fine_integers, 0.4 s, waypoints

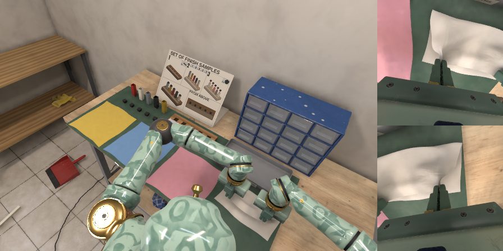R 464 -103 60, -2 0 -100, 0 -100 0, 2. L 462 46 60, -2 0 -100, -1 -100 0, 2. Base. Camera 9 -47 884, 57 39 -72, 61 -79 5
46421,-10316,5952,31407,-43,-366,238,46180,4589,5994,31389,-117,-250,246,0,0,0

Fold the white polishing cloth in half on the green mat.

45128,-10294,5273,31412,-55,-368,0,44907,4643,5261,31395,-117,-262,0,35,-18,-1
